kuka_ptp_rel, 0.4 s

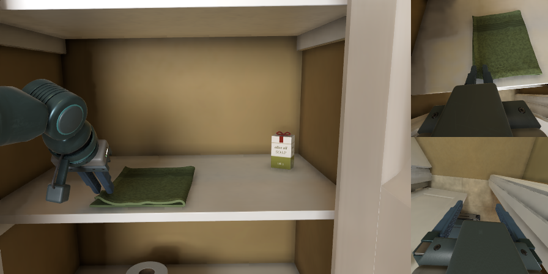R joints 0 153 189 0 -90 0, 793 -169 784, 0 0 -100, 0 -100 0, 80. L joints 66 19 19 -22 -49 32, 235 740 857, 1 72 -70, 100 -2 0, 14. Torso joints 534. Camera 432 131 1065, 0 98 -18, 100 0 -1

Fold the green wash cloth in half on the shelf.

L: PTP_REL {A1 -0.44, A2 -2.1, A3 -2.1, A4 -4.38, A5 6.09, A6 1.83}
L: GRIP(58.3)
